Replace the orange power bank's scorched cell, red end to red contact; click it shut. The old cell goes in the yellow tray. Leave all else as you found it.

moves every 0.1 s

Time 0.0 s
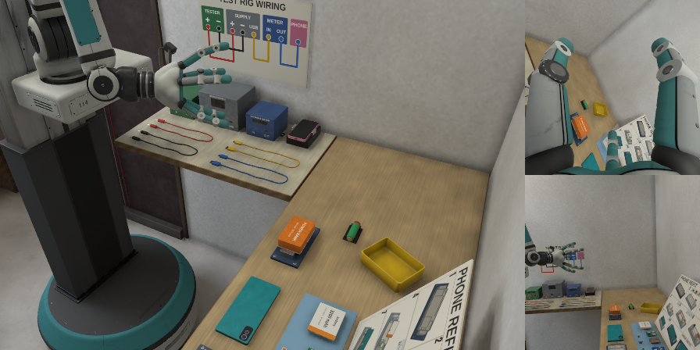C536 R476605479599510512512501401158t500410647i585472647m553573647r447573647l415472647e385508508

R499499500
Ri502499499l498499499
Ri510497495l490497495
Ri519494489l481494489
Ri518494489l482494489
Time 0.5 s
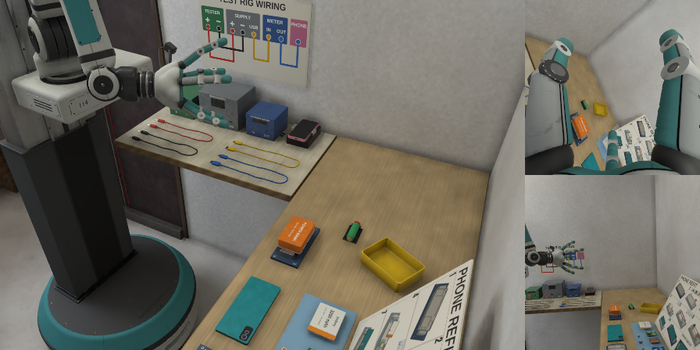C536 R476605479599510512512501401158t500410647i598468640m553573647r447573647l402468640e385508508

Ri516495489l484495489
Ri512496491l488496491
hold
hold
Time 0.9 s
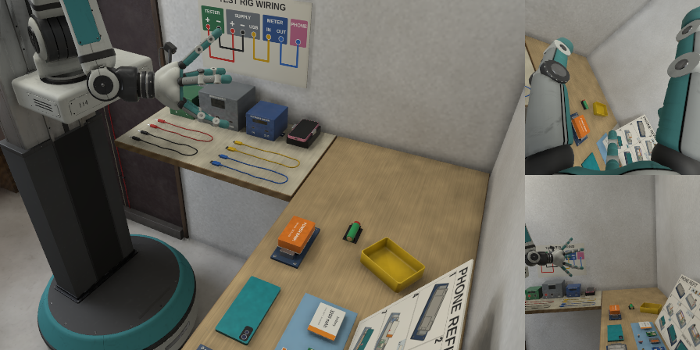C536 R476605479599510512512501401158t500410647i612463630m553573647r447573647l388463630e385508508

hold
B499495500
B498485500
B497475500
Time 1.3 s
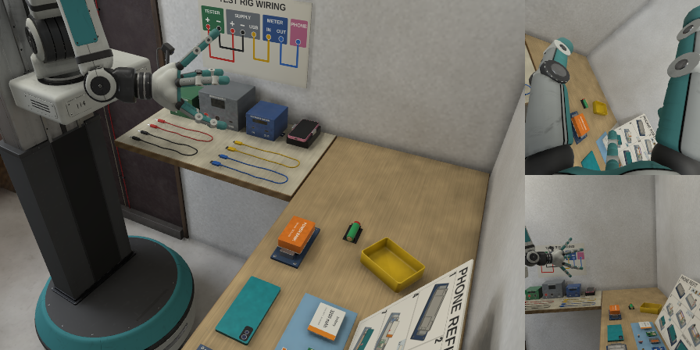C536 R473605477599510512512501401158t500410647i613463629m553573647r447573647l387463629e383508506

B497474500
B498484500
B502495500
B510497500
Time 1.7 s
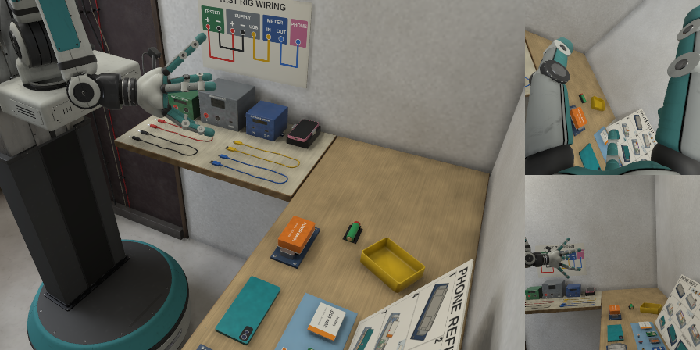C536 R469605471599510512512501401158t500410647i613463629m553573647r447573647l387463629e379508500

B519494500
B527490500
B534486500
B540483500
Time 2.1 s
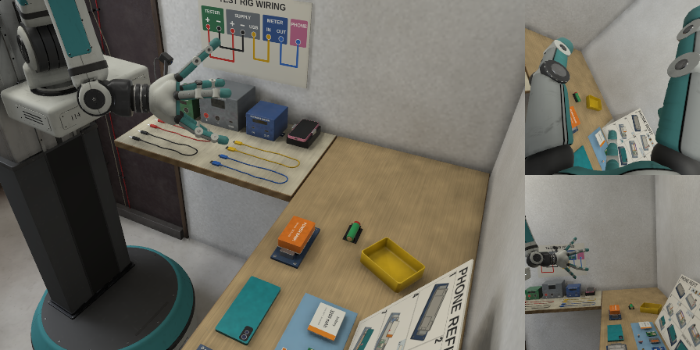C536 R476605462599510512512501401158t500410647i613463629m553573647r447573647l387463629e386508490

B545481499
B549480499
B551479500
B552479500
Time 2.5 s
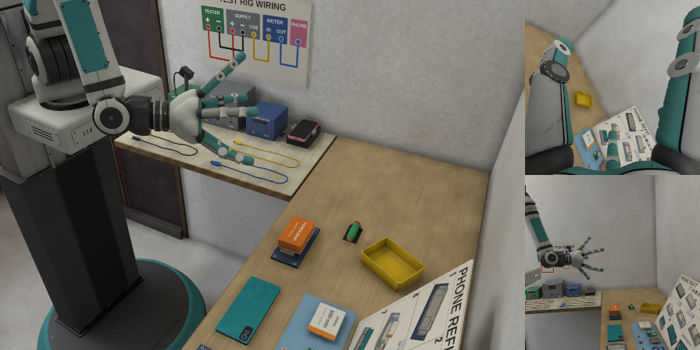C536 R491605441599510512512501401158t500410647i613463629m553573647r447573647l387463629e399508472

B551480500
B548481500
B544482500
B539484499
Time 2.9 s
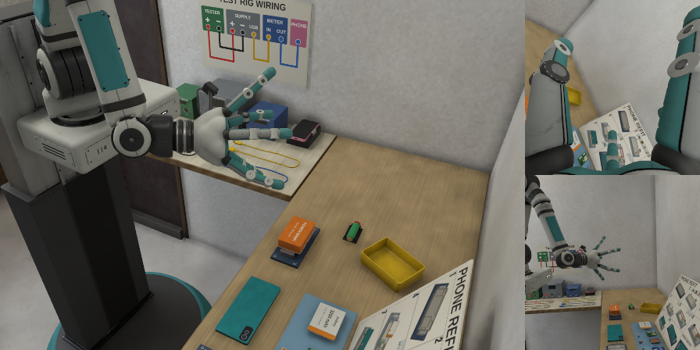C536 R503605424599510512512501401158t500410647i613463629m553573647r447573647l387463629e413508453

B533487499
B525490500
B517493500
B508496500
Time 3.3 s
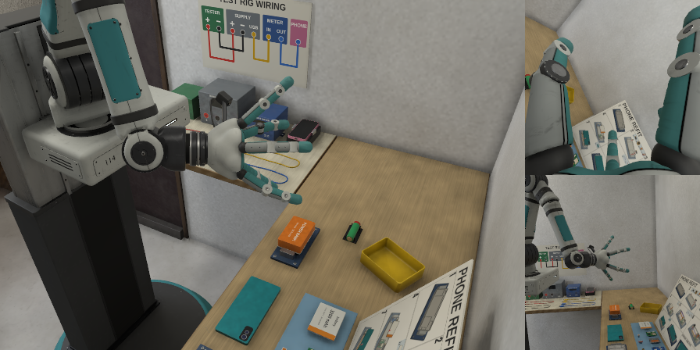C536 R511605413599510512512501401158t500410647i613463629m553573647r447573647l387463629e420508443

hold
hold
hold
hold
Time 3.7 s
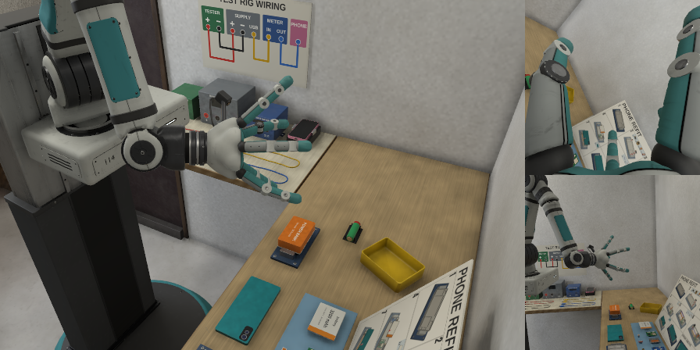C536 R510605414599510512512501401158t500410647i613463629m553573647r447573647l387463629e420508443

hold
hold
hold
R498504507500498503500t500503500m499498500r501498500
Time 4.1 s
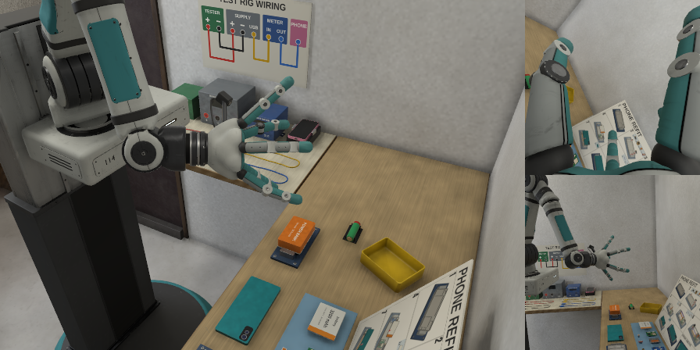C536 R510605414599510512512501401158t500410647i613463629m553573647r447573647l387463629e420508442

R497511514500495508500t500506500m497495500r503495500
R496519524501491513500t500509500m495493500r505493500
R495527533502487517500t500510500m494492500r506492500
R495533540502484520500t500509500m494492500r506492500
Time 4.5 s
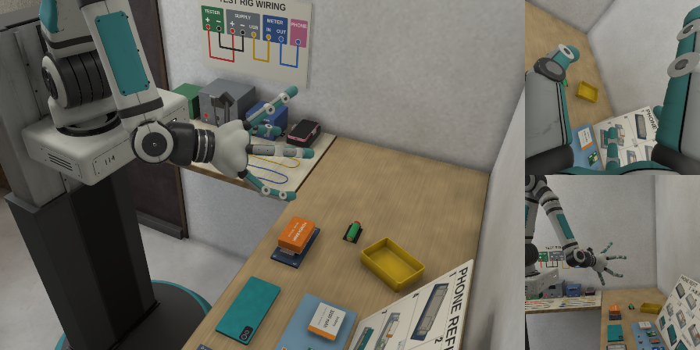C536 R509616426591530528527507404142t500421647i613463629m547564647r453564647l387463629e420507445

R494537543502481522500t500507500m494492500r506492500
R491541541500480524500t500505500m494491500r506491500
R487543537498480525500t500505500m493491500r506491500
R483543531494481526500t500506500m493491500r506491500
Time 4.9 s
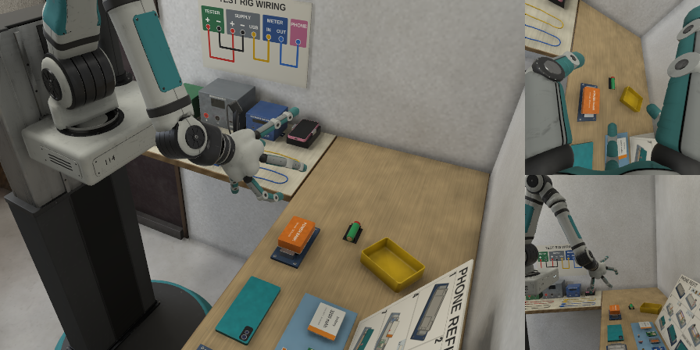C536 R504635445563559550548521415119t500429647i613463629m539553647r461553647l387463629e426509445

R480543524489481526500t500507500m493491500r507491500
R481541515484482523500t500508500m495492500r506492500
R486538507480482520500t500508500m498496500r503497500
R494534498476483516500t500508500m498498500r502498500
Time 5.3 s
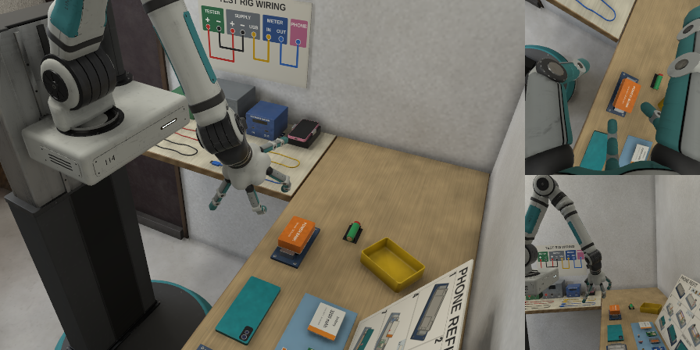C536 R497654450525587543564519425100t500439647i613463629m534545647r467546647l387463629e435511447

R504528492473484510500t500498500m499500500
R518520492472484503500t500503500i499501501m495494499r505493499l501501501
R531514495473483497500t500501500i500501500m499499500r501499500l500501500
R537510499478484495500t500504500i500500499l500500499
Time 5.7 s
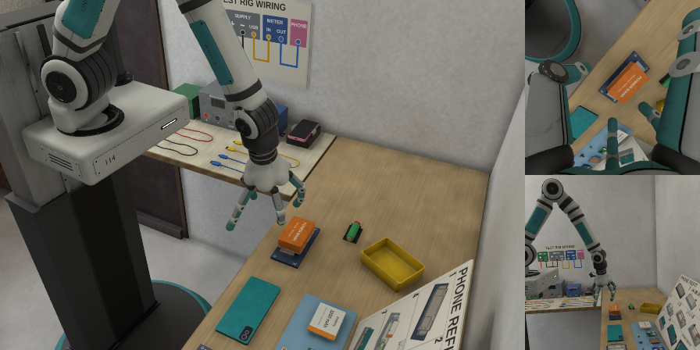C536 R507663446516598510580493441093t500441647i612464630m531543647r469543647l388464630e444514453

R538509502483486496500i501499499m501501500r499501500l499499499
R531513502489490501500t500504500m501501500r499501500
R521520500496494509500
R511523498500498513500
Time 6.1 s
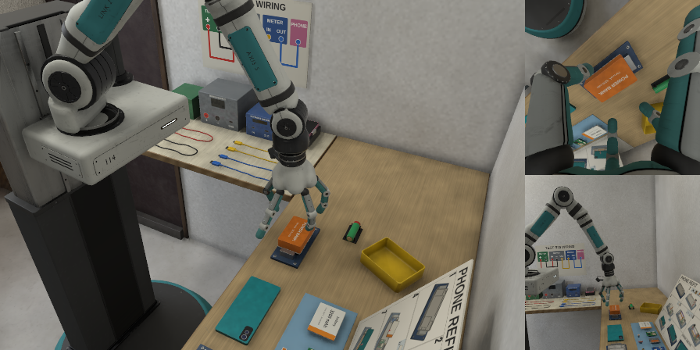C536 R519671446508600499588492453093t500445647i613463629m532544647r468544647l387463629e456522456

R505521498501500511500
R501514500501500506500
hold
R498500500
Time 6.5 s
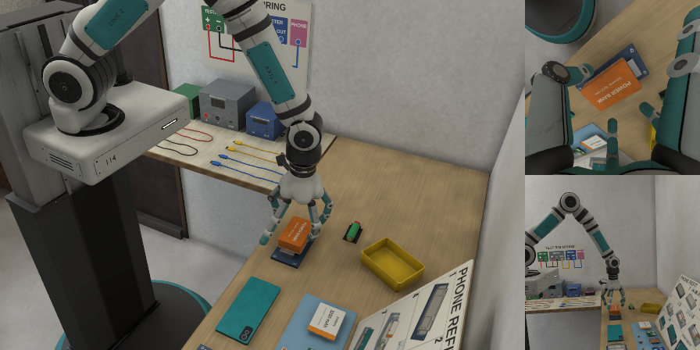C536 R520676446500600500588500453093t500445647i613463629m532544647r468544647l387463629e464529455

R498499499500500500500
hold
hold
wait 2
R498498500
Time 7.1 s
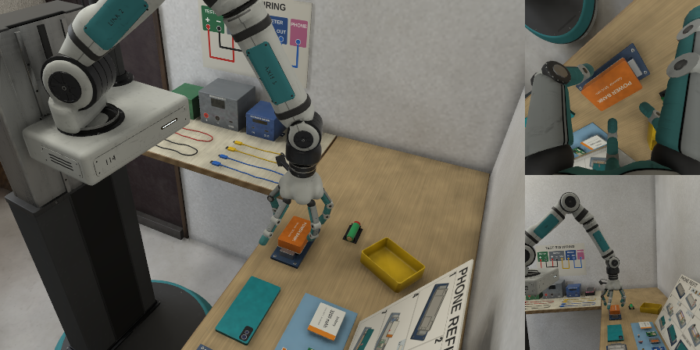C536 R520676446500600500588500453093t500445647i613463629m532544647r468544647l387463629e464529455

hold
hold
hold
R499510498t500504500m498497500r502497500
R500520497500499500500t500507500m496494500r504494500
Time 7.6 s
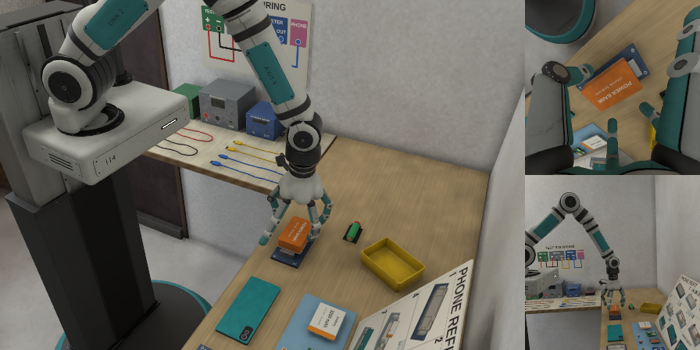C536 R520678446500600500588500453092t500446647i613463629m532544647r468544647l387463629e465530455

R500520498t500510500m494492500r506492500
R499513499t500511500m493491500r507491500
R498506500t500511500m493490500r507491500
R499502500t500506500m496494500r504494500
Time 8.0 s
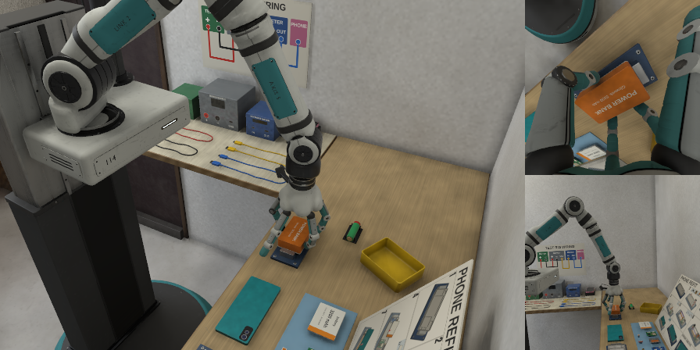C536 R520684445500600500589500454067t500459647i613463629m525534647r475534647l387463629e469534454

Rt500506500m499498500r501498500
Rt500510496i498501501m495493497r505493497l502501501
Rt500519492i496502504m491487494r510487494l504502504
Rt500524489i494502505m488482492r512483492l506502505
Ri494502505r511483493l506502505
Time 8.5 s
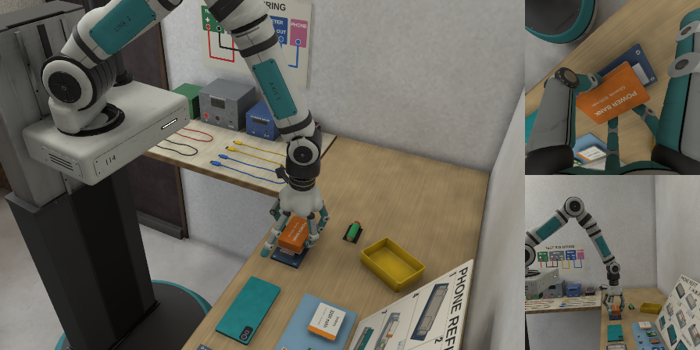C536 R520685445500600500589500454061t500462646i610464632m522532646r478532646l390464632e469534454

Rt500524489i494502505m488482492r511482492l506502505
Rt500525489i494502505m488481492r511481492l506502505
Ri494502504l506502504
Ri494502504m489481492l506502504
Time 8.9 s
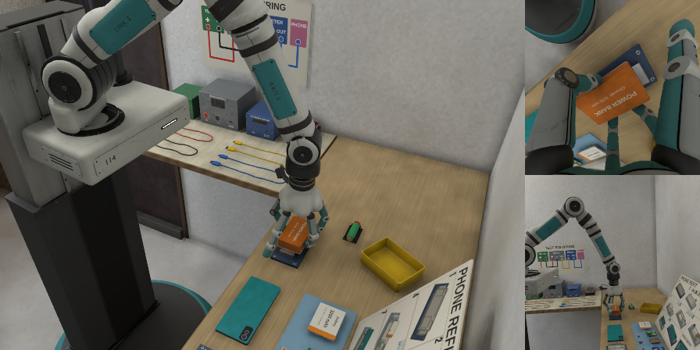C536 R520685445500600500589500454061t500462646i602467638m522532646r478532646l398467638e469534454

Ri494502504l506502504
Ri493502504l507502504
R499494499
R499490499
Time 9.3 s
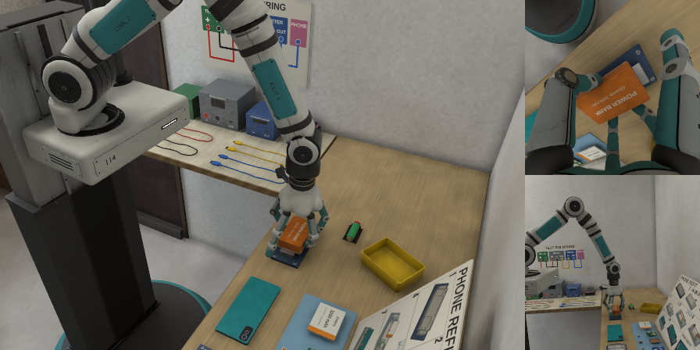C536 R520685445500600500589500454061t500462646i595469642m522532646r478532646l404469642e468534454

R499485500i496501502m490481492l504501502
R499483501
R503479508
R509477517i497501501m490480492r510481492l503501501
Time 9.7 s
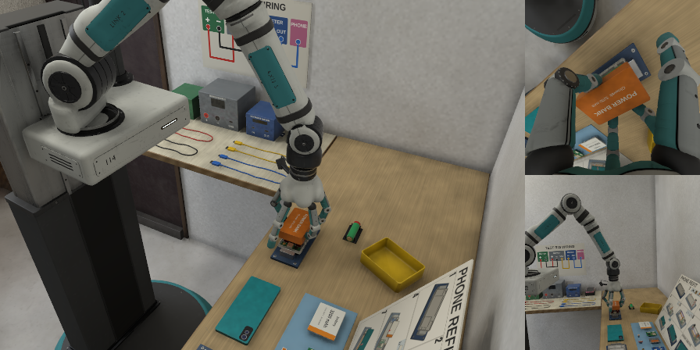C536 R521677447500600500589500454061t500462646i591470644m522532646r478532646l409470644e465530456

R517485529
R522497538
R525503542
R525504542
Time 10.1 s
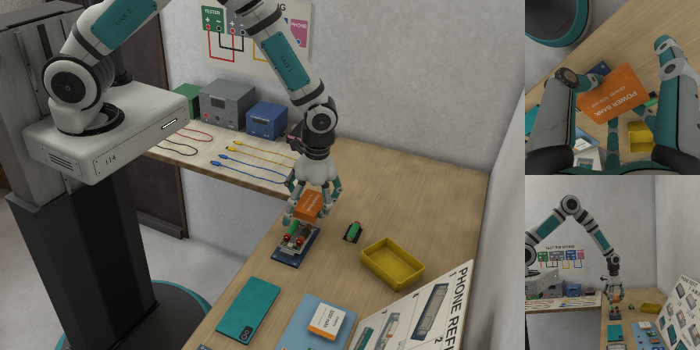C536 R531674462500600500589500454061t500462646i589471645m522532646r478532646l411471645e467532464

R524503542
R524503542
R524504541
R523507538
